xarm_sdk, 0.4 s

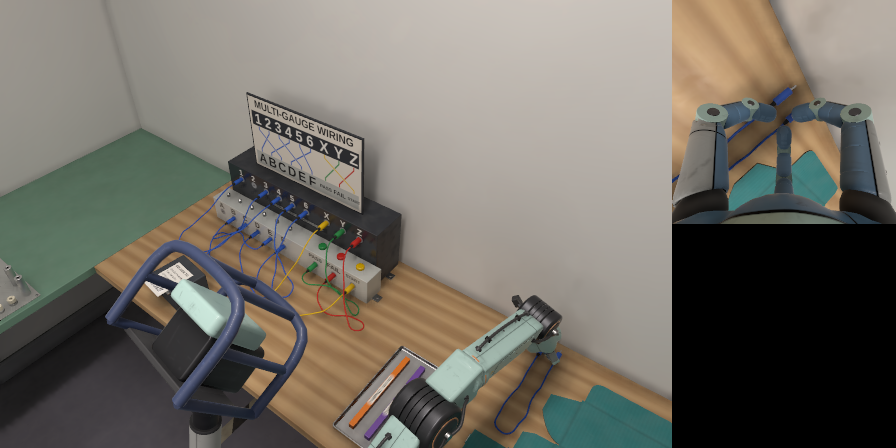R 755 -111 60, 51 0 -86, 43 -86 26, 20, tips 0 -18 133, 16 9 133, -16 9 132. Base. Camera -209 -271 1186, 58 49 -65, 63 -78 -3
arm.set_servo_cartesian([754.7, -110.6, 60.4, 163.5, -26.1, 34.1])
arm.set_gripper_position(122)
arm.move_thumb(0.0, -18.2, 132.7)
arm.move_index(15.8, 9.2, 132.7)
arm.move_middle(-15.6, 9.1, 132.4)
base.move(0.0, 0.0, 0.0)

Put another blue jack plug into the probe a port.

arm.set_servo_cartesian([777.9, -112.8, 20.2, 163.6, -25.9, 33.4])
arm.set_gripper_position(126)
arm.move_thumb(0.0, -18.3, 132.7)
arm.move_index(16.1, 9.7, 132.6)
arm.move_middle(-16.2, 9.1, 133.1)
base.move(0.0, 0.2, 0.0)
